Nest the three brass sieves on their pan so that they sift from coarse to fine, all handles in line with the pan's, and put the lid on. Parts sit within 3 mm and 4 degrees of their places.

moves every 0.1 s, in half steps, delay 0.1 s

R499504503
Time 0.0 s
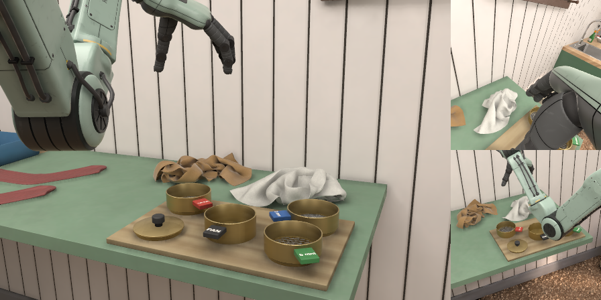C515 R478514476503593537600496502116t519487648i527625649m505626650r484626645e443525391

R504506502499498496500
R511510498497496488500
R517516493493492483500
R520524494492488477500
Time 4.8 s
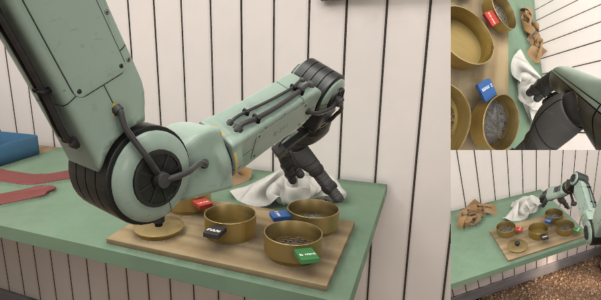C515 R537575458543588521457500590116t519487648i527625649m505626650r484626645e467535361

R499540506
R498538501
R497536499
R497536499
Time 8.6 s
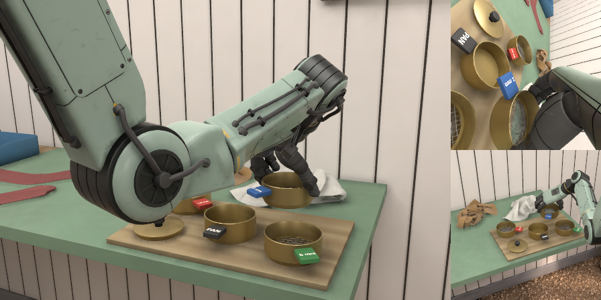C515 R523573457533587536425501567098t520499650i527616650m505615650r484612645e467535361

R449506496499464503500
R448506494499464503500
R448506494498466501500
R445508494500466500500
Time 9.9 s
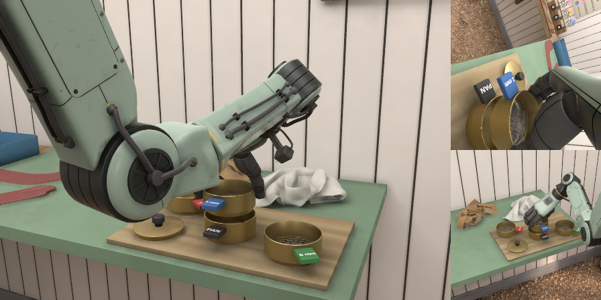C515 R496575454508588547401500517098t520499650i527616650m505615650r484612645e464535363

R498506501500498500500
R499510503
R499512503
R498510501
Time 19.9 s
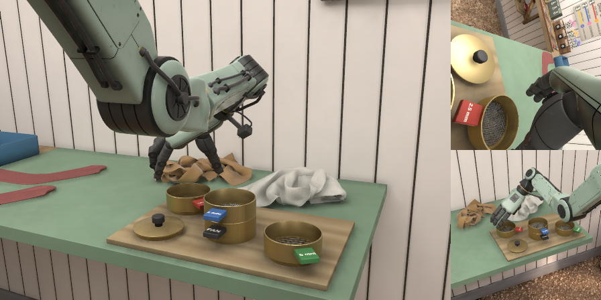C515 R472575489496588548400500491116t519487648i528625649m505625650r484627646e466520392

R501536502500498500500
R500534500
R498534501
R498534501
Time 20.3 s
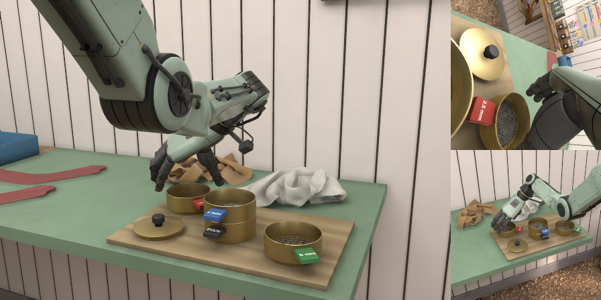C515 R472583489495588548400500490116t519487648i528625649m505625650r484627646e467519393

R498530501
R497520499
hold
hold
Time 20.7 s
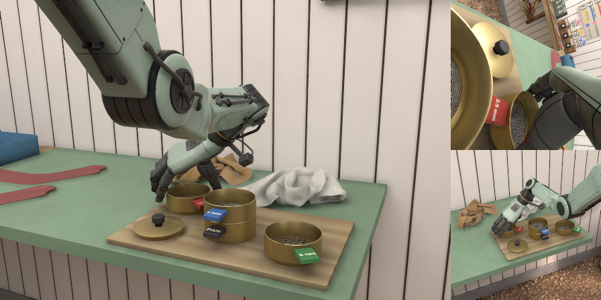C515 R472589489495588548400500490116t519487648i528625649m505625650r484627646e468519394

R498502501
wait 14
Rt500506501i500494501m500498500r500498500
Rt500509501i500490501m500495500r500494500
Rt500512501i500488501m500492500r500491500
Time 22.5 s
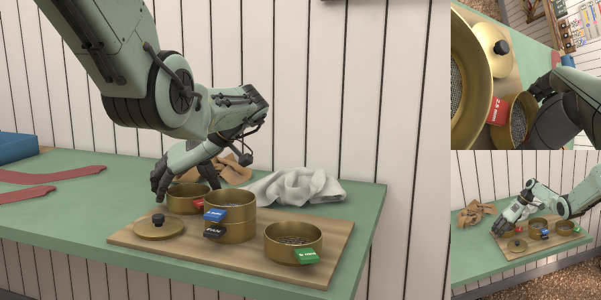C515 R472589489495588548400500490114t520490648i527622649m505624650r484625646e467519394

Rt500511500i500489500m500490500r500490500
Rt499500500i500501500m500489500r500489500
Rt500502501i500498501m500501500r500493500
Rt500510501i499494501m500502500
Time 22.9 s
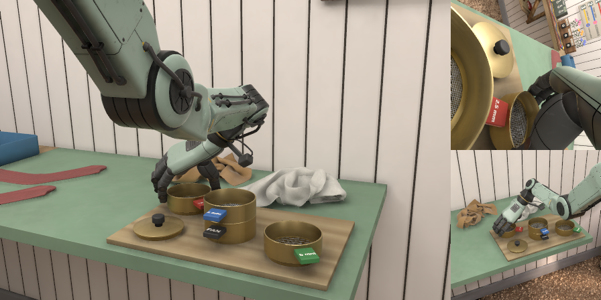C515 R472589489495588548400500490101t520496648i528616650m505614650r484613646e467519394

Rt500519502i499489501m500501500
Rt500521501i499488501m500496500
Ri500487501
Rt501518501i500485502
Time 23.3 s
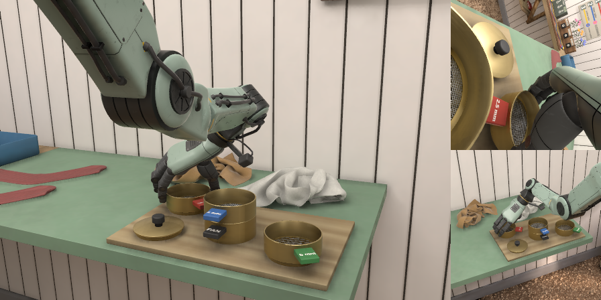C515 R472589489495588548400500490097t519500649i527616649m505616650r484611646e467519394

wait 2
R500482500
R500460500500504500500
R501446497500512500500
R502440492500522500500
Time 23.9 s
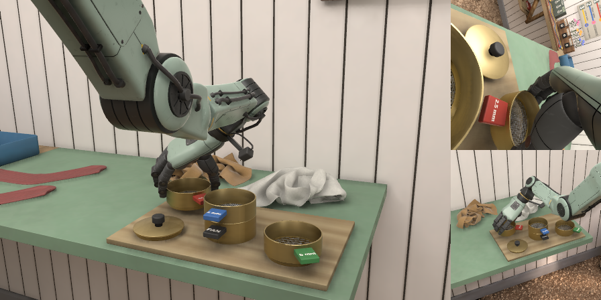C515 R472584489496588548400500491097t519500649i528616650m505616650r484611646e467520392

R508440483500530500500
R512446475500532500500
R519458468500534500500
R521470464500536500500
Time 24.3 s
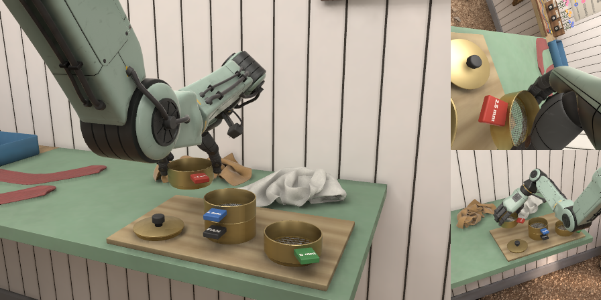C515 R475571485506588548401500512097t519500649i528616650m505616650r484611646e463527383

R522480458498534501500
R526488456500534500500t502518501i499485501
R526498456500536500500
R526504456500534500500
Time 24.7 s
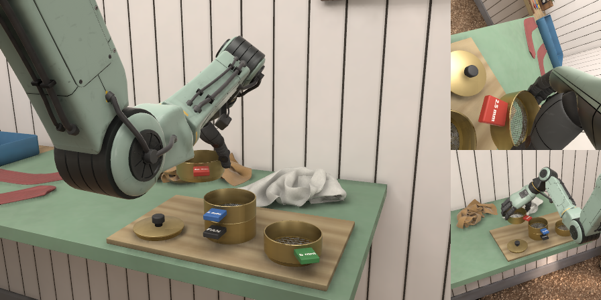C515 R481565475518588544408500538097t519500649i528616650m505616650r484611646e459534370

R527504455499534498500
R528506452499534498500
R530508451500532500500
R531508453500530500500
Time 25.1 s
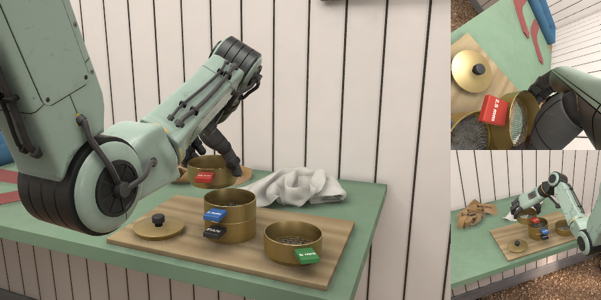C515 R488566465529588538421500561097t520500649i528616649m505616650r484611646e454539358

R525506459499524498500
R521504467499518498500
R511504481499510498500
hold
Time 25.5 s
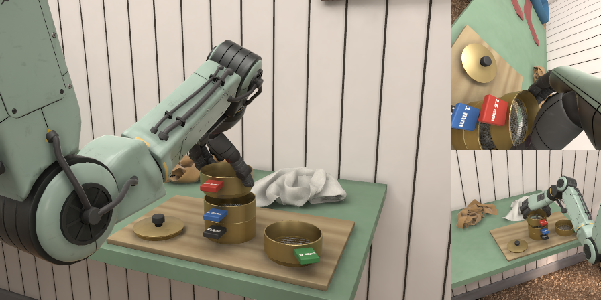C515 R495566455535588532434499575097t520500649i528616649m505616650r484611646e450541350

hold
hold
hold
R498502501
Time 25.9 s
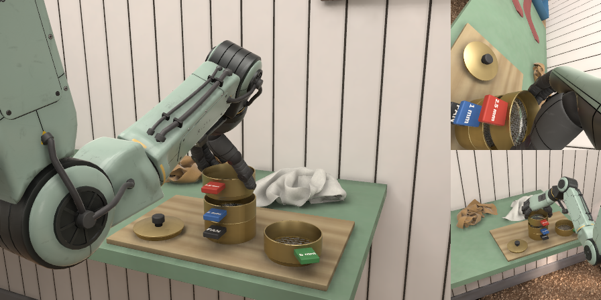C515 R495567454536588531435500576097t520500649i528616649m505616650r484611646e450541349

R499506503
R499510503499502503500
R498510501
R498510501
R498512501
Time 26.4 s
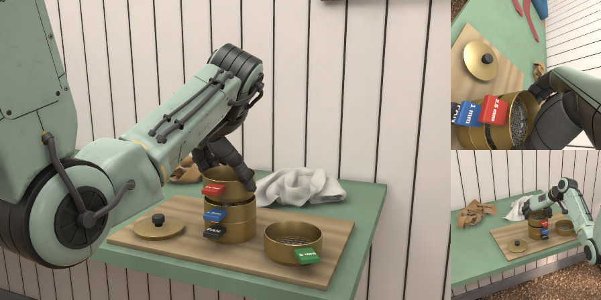C515 R495568454535588531436499576097t520500649i528616649m505616650r484611646e450541349

R498512501
R498510501
R498510501
R497510499
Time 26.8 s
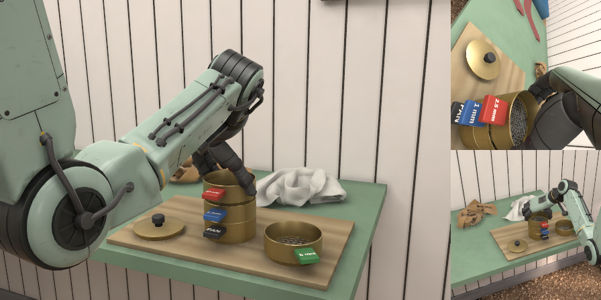C515 R496570454535588531435499576097t520500649i528616649m505616650r484611646e450541349

R496510501
hold
hold
Rt500515501i499488501
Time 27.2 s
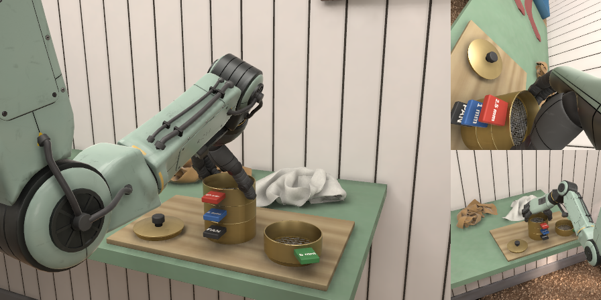C515 R495572454535588531436499576097t520500649i528616649m505616650r484611646e449541348

Rt500506501i500495501m500499500
Rt500499500i500501500m500501500
Rr500501500
Ri500501500m500501500r500502500
Rt500499500m500501500
Rt500498500i500502500m500503500r500503500
Rt501497501i500504500m500506500r500507500
Rt500491499i499504501m500508500r500509500
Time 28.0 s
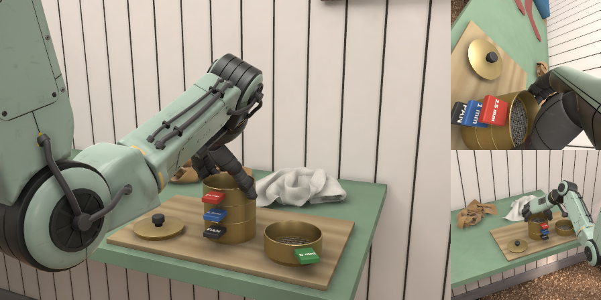C515 R495572454535588531435499576103t520497649i528619649m505618650r484613646e449541348

Rr500508500
Rr500507500
Rt500497499i500502499r500505500
R500490500
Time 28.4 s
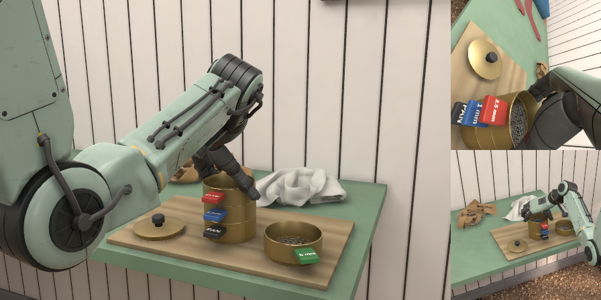C515 R495572454535588531435499576116t520489648i527623650m505625650r484623646e449541348

R500468500
R512448492500492500500i500501500
R530438477498482501500i500499501
R553450457498474501500i500500501
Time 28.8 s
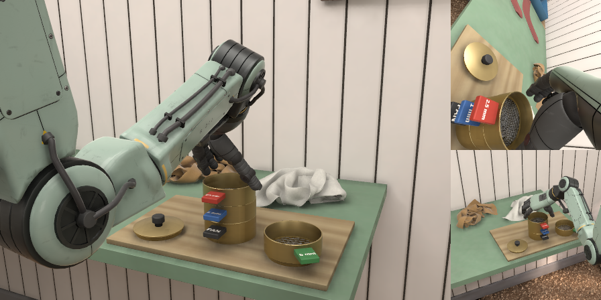C515 R496565453535588532434499575116t520487647i527625649m505625650r484626646e451541350

R573474441497468499500
R583500434497464499500
R586520434498464501500
R577540443498466501500
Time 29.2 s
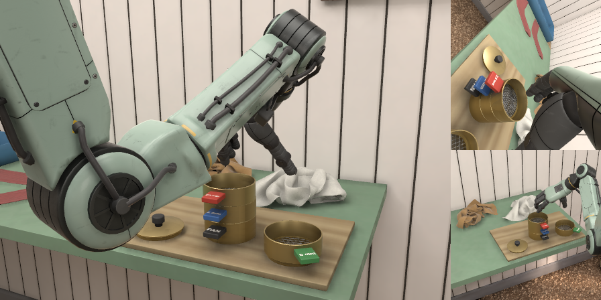C515 R510558441527588538418500557116t520487647i527625649m505626650r484626646e462538354

R558562458497470499500
R534568475497476499500
R511558488497484499500
R498538497499492498500
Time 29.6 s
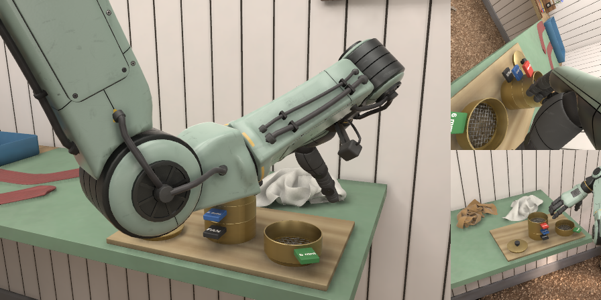C515 R524569431516589543407499537116t520487647i527625649m505626650r484626646e471535355

hold
R494504502
hold
hold
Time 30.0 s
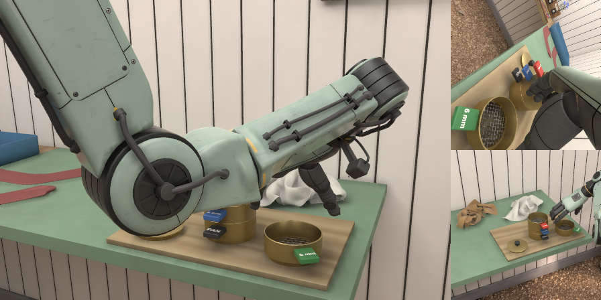C515 R523573431515589544406500534116t520487647i527625649m505626650r484626646e472535355

R500502500
hold
R500502500
hold
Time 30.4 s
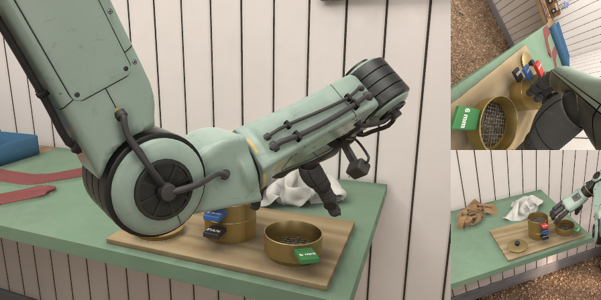C515 R524574430515589544406500534116t520487647i527625649m505626650r484626646e472535355

R498502501
hold
hold
hold
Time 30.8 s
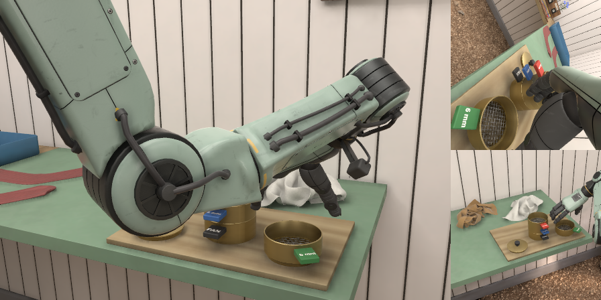C515 R524574430515589544406500534116t520487647i527625649m505626650r484626646e472535355

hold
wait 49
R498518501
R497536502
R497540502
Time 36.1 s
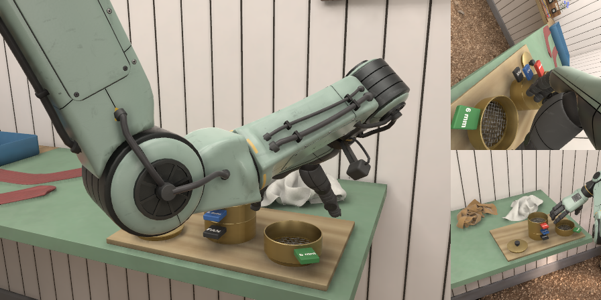C515 R524575430515589544406500534116t520487647i527625649m505626650r484626646e472535355

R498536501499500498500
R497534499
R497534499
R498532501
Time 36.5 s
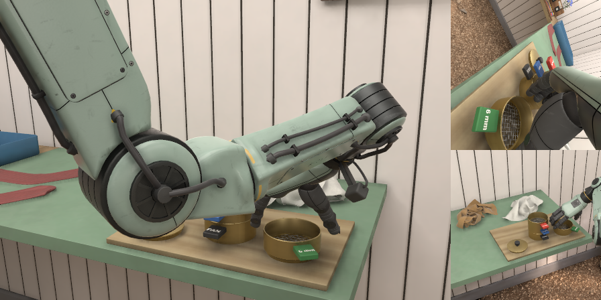C515 R524583430516589543406500534116t520487647i527625649m505626650r484626646e471536354

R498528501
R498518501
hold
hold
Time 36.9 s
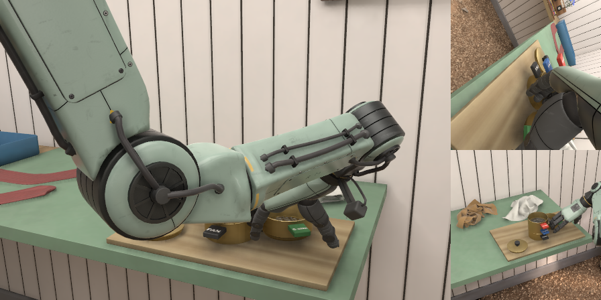C515 R523589430515589543406500534116t520487647i527625649m505626650r484626646e471536354

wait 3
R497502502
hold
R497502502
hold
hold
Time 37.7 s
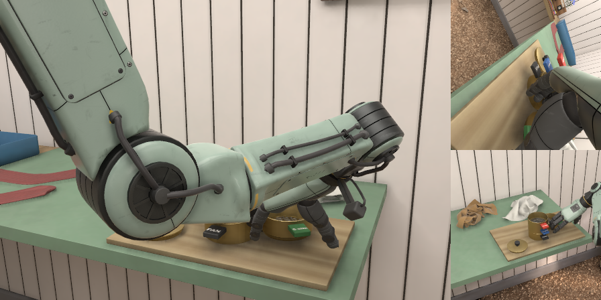C515 R523589431516589543406500534116t520487647i527625649m505626650r484626646e470536354

hold
hold
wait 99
R503480501
R506460498498502501500
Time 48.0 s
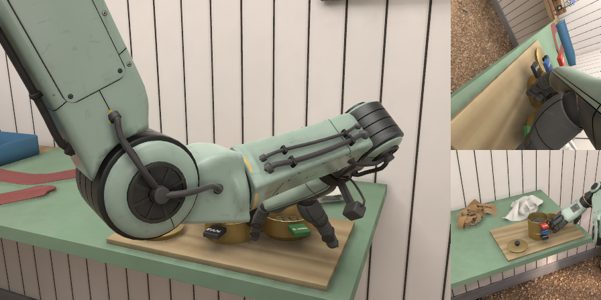C515 R523588431516589543406500534116t520487647i527625649m505626650r484626646e470536354

R507458500494512502500
R504466502489522505500
R502472503487528506500
R502476506487532506500
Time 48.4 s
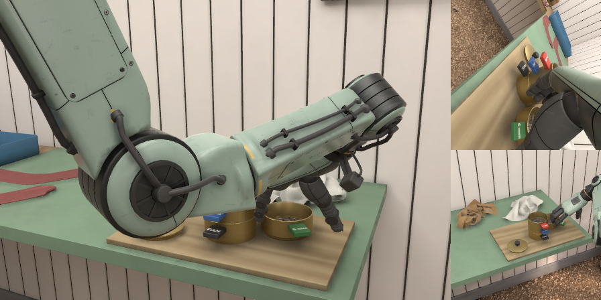C515 R525579430518591536410500544116t520487647i527625649m505626650r484626646e471535355

R500480507487532509500
R501480509487532509500
R503480512488532511500
R502482513490532510500
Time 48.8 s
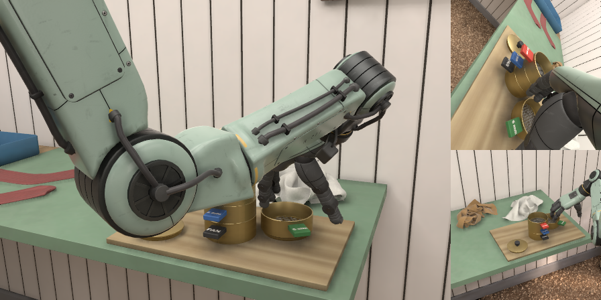C515 R526574431519596522424500565116t520487647i527625649m505626650r484626646e470536355

R501486516490532510500
R500490517491532511500
R501490519492532513500
R501494519492532513500
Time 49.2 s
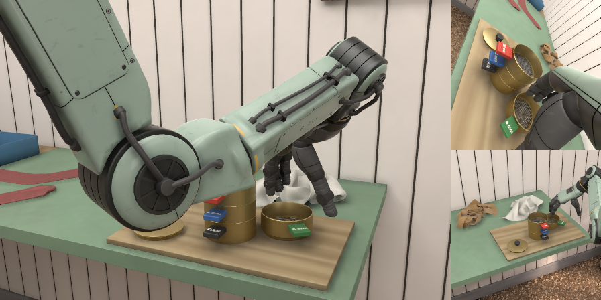C515 R526571434514598510443500582116t520487647i527625649m505626650r484626646e471535357

R500496522492530513500
R499498520493530514500
R499498520496532515500
R499500520497532514500
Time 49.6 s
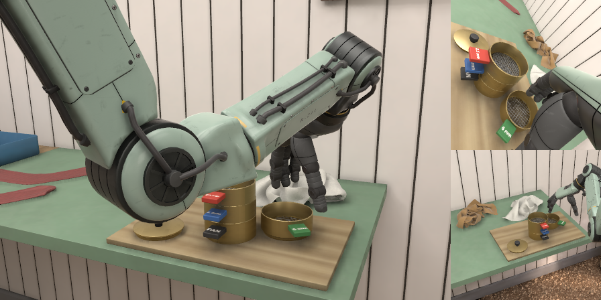C515 R526570438505600501464500593116t520487647i527625649m505626650r484626646e472534360

R499502520497532514500
R499502520497532514500
R498504518497532514500
R498504518498532516500
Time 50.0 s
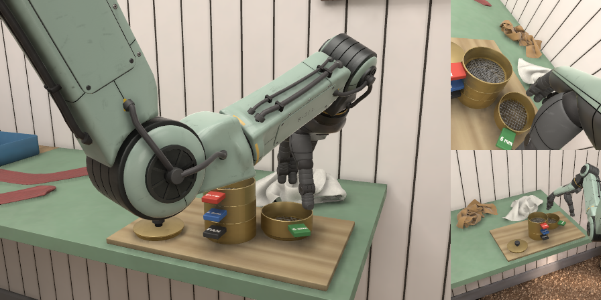C515 R526570442493600499488500599116t520487647i527625649m505626650r484626646e472534361

R498504518500532514500
R500504517502532513500
R498506518503532515500
R496508519503532515500
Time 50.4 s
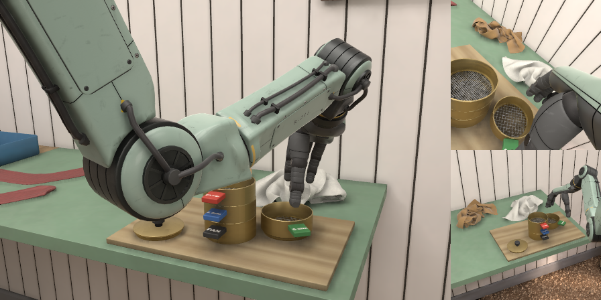C515 R526570445482598502513500599116t520487647i527625649m505626650r484626646e471534361

R496508519503532515500
R498508518505532514500
R498510518506532513500
R496510519506532513500
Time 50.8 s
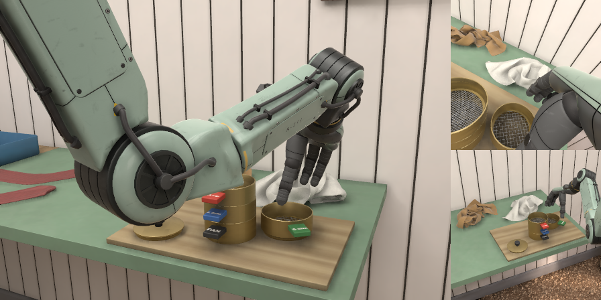C515 R525571450472595511537501593116t520487647i527625649m505626650r484626646e469535360

R493510519508530512500
R493512519507526510500
R494512516506520508500
R496508512505514504500
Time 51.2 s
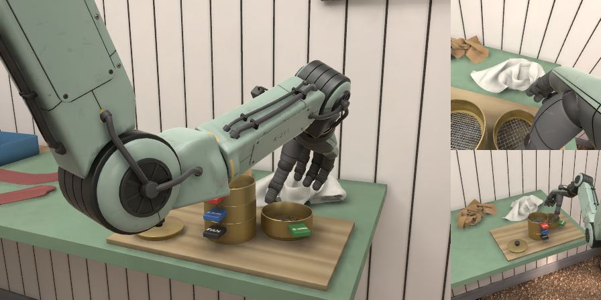C515 R524573454467592522556501583116t520487647i527625649m505626650r484626646e466536358

R497506507504508502500
hold
hold
hold
hold
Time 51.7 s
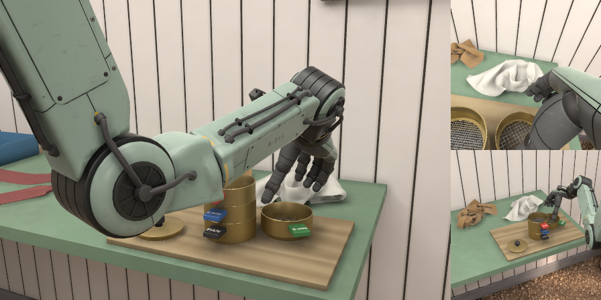C515 R524574456466591526560500580116t520487647i527625649m505626650r484626646e464537357

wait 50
R498520501
R498536501
R498540501
R500536500
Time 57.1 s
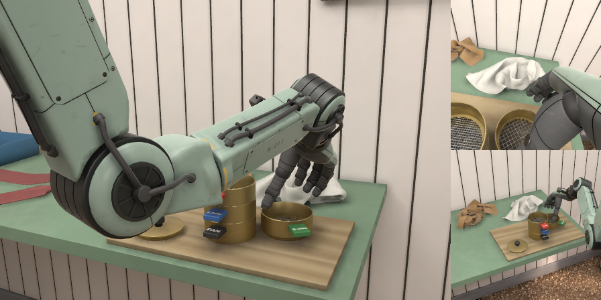C515 R524578456466590526560500580116t520487647i527625649m505626650r484626646e464537357

R499534498
R498534501499500498500
R497534502
R497530502
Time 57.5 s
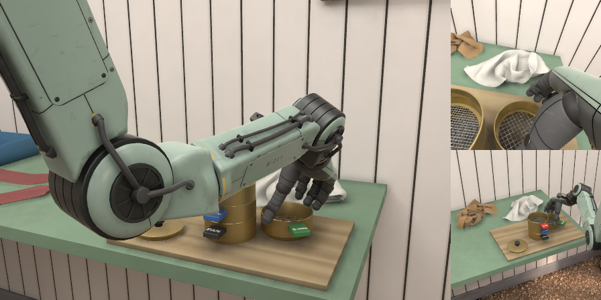C515 R524585455466591525560500580116t520487647i527625649m505626650r484626646e464537357

R497520499
hold
R498502501
hold
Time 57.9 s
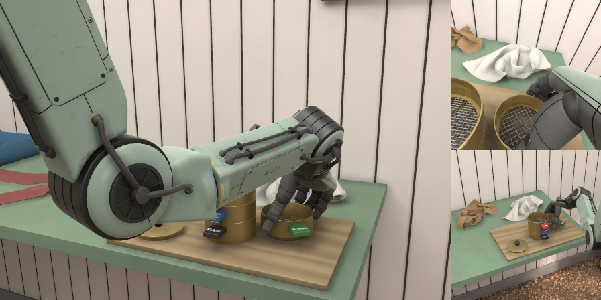C515 R524589455466591525560500580116t520487647i527625649m505626650r484626646e463537356

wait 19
Rt500506501i500494501m500498500r500498500
Rt500510501i500491501m500495500r500495500
Rt500512501i500489501m500492500r500492500
Ri500494500m500490500r500490500
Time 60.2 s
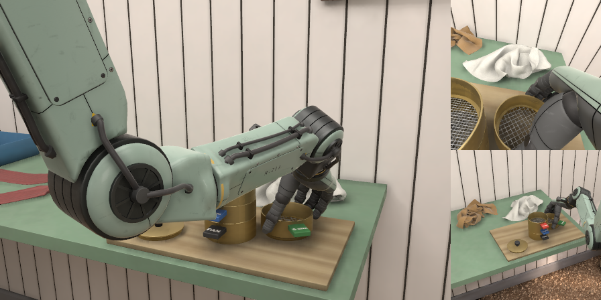C515 R524589456466591525560500580110t520492648i527619650m505624650r484624646e464537357

Rt499500500i500499500m500489500r500489500
Rt500505501i500497501m500501500r500494500
Rt500513501i500493501m500502500
Rt501521501i500490501m501501500
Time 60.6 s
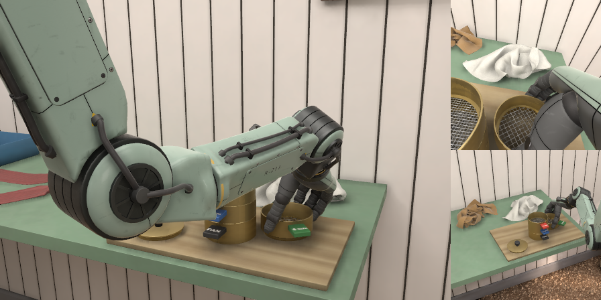C515 R524589456466591525560500580101t520495648i527615650m505615650r484612646e464537357

Rt501521501i500489501m501497500
Ri500486501m500494500r500499500
Ri499485501
hold
Rt501519501
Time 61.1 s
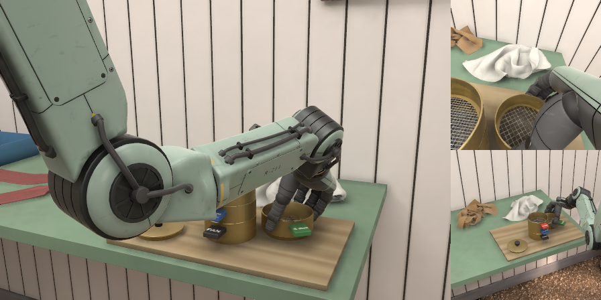C515 R524589456466591525560500580098t520500649i527616649m505617650r484611646e464537357

R498498501
R498480501
R500460500
R501438502
R501420502500502500500
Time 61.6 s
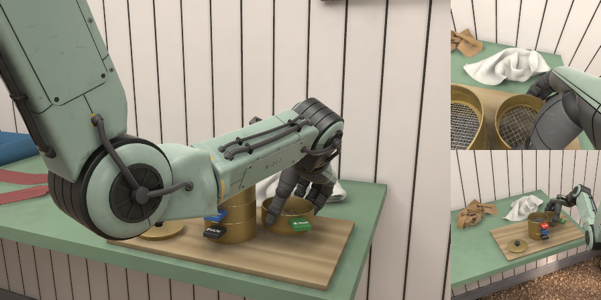C515 R524584456467591525560500580098t520500649i527616649m505617650r484611646e464537356

R501408502498508501500
R498406501498514501500
R486414500500524500500
R468432500500532500500
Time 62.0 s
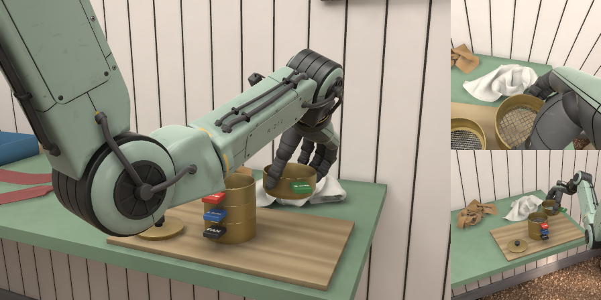C515 R525565455468591527565500576098t520500649i527615649m505617650r484611646e464537358

R447458500498534501500
R432482500498534501500
R426496502498534501500
R425504500498534501500
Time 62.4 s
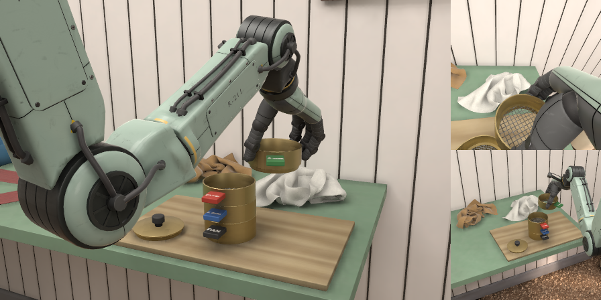C515 R515554455476591534582501557098t520500649i527615649m505617650r484611646e455539354

R428510498500532500500
R433514497500528500500
R446520498498522501500
R460522501498514501500
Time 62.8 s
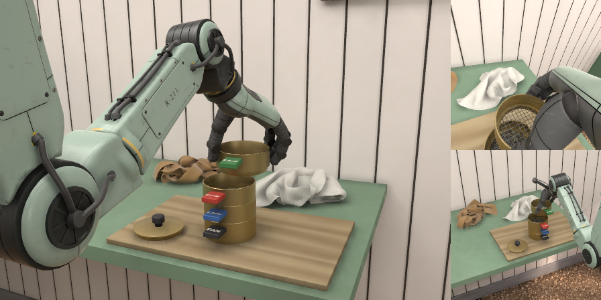C515 R500556455485591539594500535098t520500649i527615649m505617650r484611646e446541348

R478514503500506500500
hold
hold
hold
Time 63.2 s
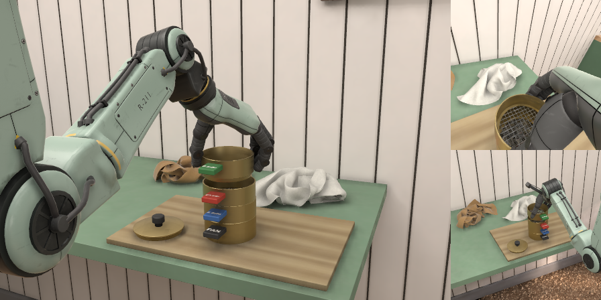C515 R494558454488591540596500528098t520500649i527615649m505617650r484611646e444542346

hold
hold
R507506503
R508508504
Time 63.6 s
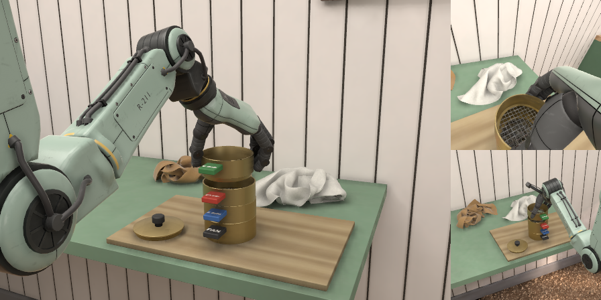C515 R494558454488591540596500528098t520500649i527615649m505617650r484611646e445542346

R505506504
hold
hold
hold
